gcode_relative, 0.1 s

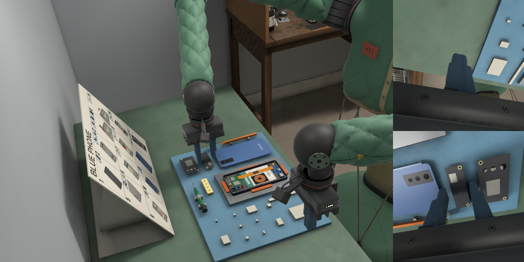R 794 -95 36, 0 0 -100, 97 -26 0, 33. L 800 323 128, 0 0 -100, -26 -96 0, 0. Camera 1264 716 829, -39 -70 -60, -83 55 -10

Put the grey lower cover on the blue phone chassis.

T1 G91 G1 X0.2 Y0.0 Z-2.1
T2 G91 G1 X0.1 Y-0.3 Z0.0
